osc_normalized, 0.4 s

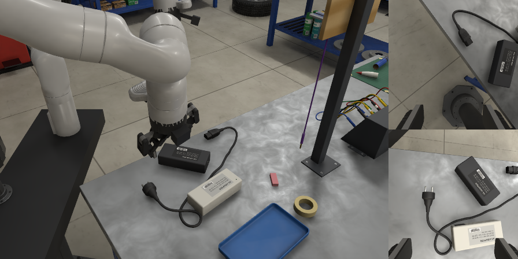R 487 -90 232, -5 39 -92, 80 57 21, 85. L 478 313 252, 14 -21 -97, -4 -98 21, 64. Camera 549 -684 730, -1 79 -61, 100 1 0

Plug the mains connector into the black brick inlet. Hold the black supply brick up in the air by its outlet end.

[0.137, 0.316, -0.232, -0.208, -0.104, 0.306, -1.00, 0.260, -0.127, -0.252, -0.007, 0.366, 0.254, -0.29]
